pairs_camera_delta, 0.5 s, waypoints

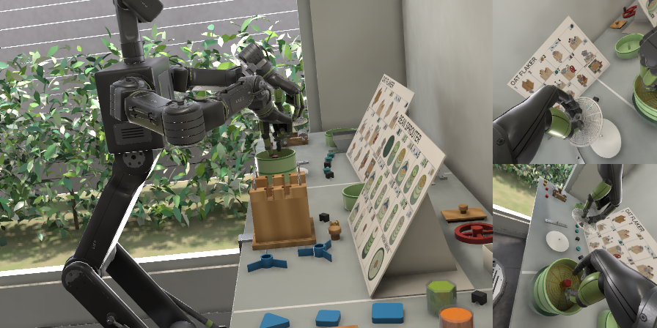R 81 -42 1827, 12 96 26, 54 -29 79, 17, tips 15 25 125, 15 69 125, 6 43 74, -10 41 66, -21 40 59. L 135 -146 1983, 12 96 27, -97 5 25, 10, tips 15 -33 125, 24 -58 126, 6 -58 125, -10 -43 56, -22 -41 51. Base. Camera 583, -13 -96 -26

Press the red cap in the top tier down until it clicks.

R: position x=+0 y=+0 z=+1 grip=-1 thumb thumb_x=+0 thumb_y=+0 thumb_z=+0 index index_x=+0 index_y=+0 index_z=+0 middle middle_x=+0 middle_y=+0 middle_z=+0 ring ring_x=+0 ring_y=+0 ring_z=+0 little little_x=-1 little_y=+0 little_z=+0 | L: position x=-2 y=+1 z=-7 rotation rx=+0.0 ry=+0.3 rz=+0.1 grip=-10 thumb thumb_x=+3 thumb_y=-12 thumb_z=-3 index index_x=-1 index_y=+7 index_z=-2 middle middle_x=+0 middle_y=+6 middle_z=-3 ring ring_x=+0 ring_y=+1 ring_z=+0 little little_x=+1 little_y=+0 little_z=+0 | base forward=+0 left=+0 turn_left=+0.0
